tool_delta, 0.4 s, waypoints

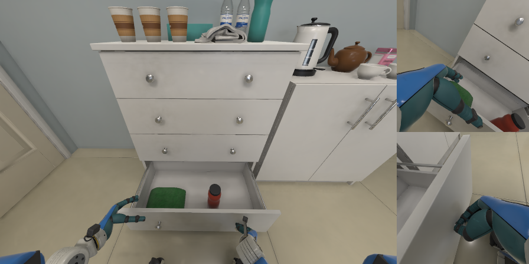R 204 777 260, -36 67 65, 87 49 -1, 8, tips 19 38 122, 19 54 122, 4 68 126. L -244 569 254, 79 40 47, 58 -23 -78, 96, tips 15 12 123, 21 -106 124, 4 -106 125. Base. Head 0 36. Camera 868, 0 59 81, 100 0 0

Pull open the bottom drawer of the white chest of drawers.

R495499497501500500514t499488501i499513501m500510500 L526517575495487512500 B500500500
